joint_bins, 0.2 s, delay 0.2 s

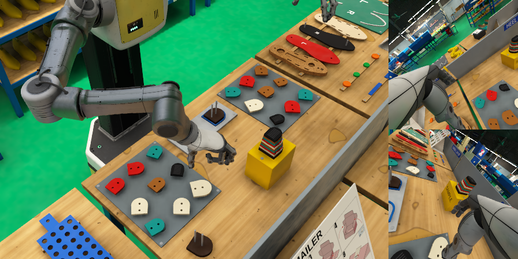R joints 65 67 -54 96 95 -60 -11, 706 -282 914, 0 0 -100, 62 79 0, 85, tips 10 0 134, 26 101 135, 7 101 135, -11 44 71. L joints 75 65 -36 114 72 -101 58, 645 261 1130, 0 0 -100, -100 0 0, 104, tips 9 10 133, 26 -112 135, 7 -113 135, -11 -44 71. Torso joints 603. Base. Camera 1171 -839 1837, -46 49 -74, 73 68 0

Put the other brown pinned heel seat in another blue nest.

131 123 128 100 124 127 128 209 128 128 128 128 128 128 128 128 128 128 128 128 128 128 128 128 128 128 128 255 128 128 128 128 128 128 128 128 128 128 128 128 128 128 128 128
